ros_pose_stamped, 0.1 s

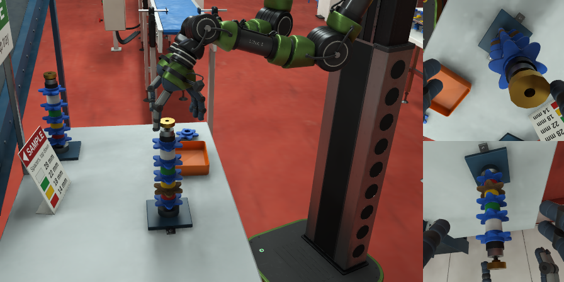R 593 -38 266, 25 51 -82, -89 45 1, 94, tips 0 -56 146, 12 55 147, -12 55 147. L 633 91 287, 0 0 -100, 99 17 0, 113, tips 0 68 144, 12 -62 147, -12 -62 147. Base. Camera 1108 1103 809, -44 -77 -46, -88 48 3
right_pose: {position: {x: 0.5929, y: -0.0379, z: 0.2659}, orientation: {x: -0.499, y: 0.813, z: 0.160, w: 0.254}}
right_gripper: {position: 0.0939}
right_thumb: {thumb_x: 0.0000, thumb_y: -0.0558, thumb_z: 0.1457}
right_index: {index_x: 0.0115, index_y: 0.0552, index_z: 0.1466}
right_middle: {middle_x: -0.0115, middle_y: 0.0552, middle_z: 0.1466}
left_pose: {position: {x: 0.6330, y: 0.0913, z: 0.2872}, orientation: {x: -0.644, y: -0.765, z: 0.000, w: 0.000}}
left_gripper: {position: 0.1133}
left_thumb: {thumb_x: 0.0000, thumb_y: 0.0684, thumb_z: 0.1437}
left_index: {index_x: 0.0115, index_y: -0.0620, index_z: 0.1466}
left_middle: {middle_x: -0.0115, middle_y: -0.0619, middle_z: 0.1468}
base: {forward: 0.0000, left: 0.0000, turn_left: 0.000}

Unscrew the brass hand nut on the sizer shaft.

right_pose: {position: {x: 0.5933, y: -0.0383, z: 0.2655}, orientation: {x: -0.499, y: 0.813, z: 0.160, w: 0.254}}
right_gripper: {position: 0.0940}
right_index: {index_x: 0.0115, index_y: 0.0555, index_z: 0.1466}
right_middle: {middle_x: -0.0115, middle_y: 0.0555, middle_z: 0.1466}
left_pose: {position: {x: 0.6598, y: 0.0963, z: 0.2926}, orientation: {x: -0.643, y: -0.766, z: -0.001, w: 0.000}}
left_gripper: {position: 0.1090}
left_thumb: {thumb_x: 0.0000, thumb_y: 0.0638, thumb_z: 0.1456}
left_index: {index_x: 0.0115, index_y: -0.0618, index_z: 0.1465}
left_middle: {middle_x: -0.0115, middle_y: -0.0617, middle_z: 0.1467}
base: {forward: 0.0000, left: -0.0003, turn_left: -0.001}
